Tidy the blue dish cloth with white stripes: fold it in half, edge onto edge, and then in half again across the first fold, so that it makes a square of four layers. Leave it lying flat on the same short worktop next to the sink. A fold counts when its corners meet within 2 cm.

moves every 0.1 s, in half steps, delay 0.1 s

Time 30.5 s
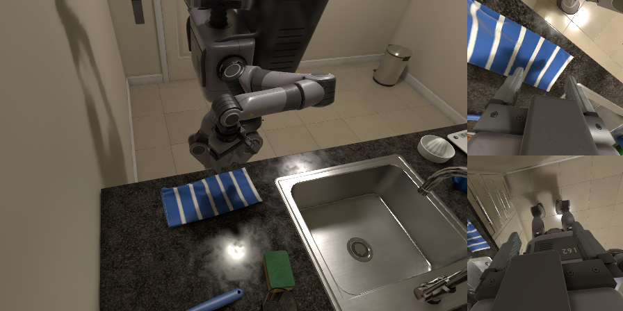C547 R429603498500600499473501596094e446573564 L505662389508599509580489558076e566612416

L449522454488536511500
L474528477492524506500
L492522493494512504500
L498510499
hold
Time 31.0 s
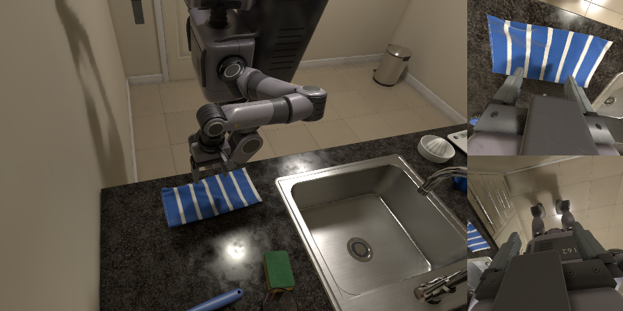C547 R429603498500600499473501596094e446573564 L494666379500600500594500534076e560616408

L500500500500500500500
hold
L503514499
L503540499
L503560499
L503570499
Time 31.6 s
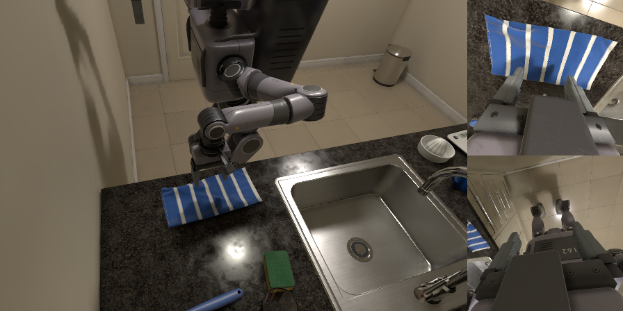C547 R429603498500600499473501596094e446573564 L494670379500600500594500534076e561616409

L503574499
L503574499500498500500
L503564499
L500546500
L500528500
